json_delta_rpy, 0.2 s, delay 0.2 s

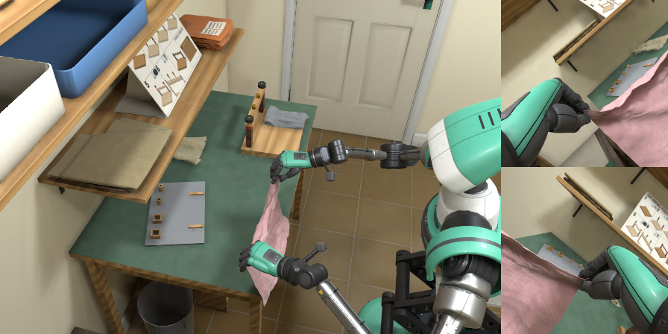R 598 -106 205, 49 12 -86, 84 19 51, 0, tips 13 44 124, 21 52 126, 4 48 126, -13 47 121, -28 49 110. L 596 228 206, 52 -17 -84, -78 30 -54, 0, tips 12 -44 124, 20 -51 126, 3 -49 125, -12 -47 122, -27 -49 109. Base. Camera 395 999 1286, 19 -71 -67, -97 -26 0

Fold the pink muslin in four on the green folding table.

{"right": {"position": {"x": 4.4, "y": 0.5, "z": -1.3}, "rotation": {"roll": 0.1, "pitch": -0.5, "yaw": 0.0}}, "left": {"position": {"x": 5.5, "y": -0.6, "z": -1.3}, "rotation": {"roll": -0.5, "pitch": -0.5, "yaw": 0.0}}}
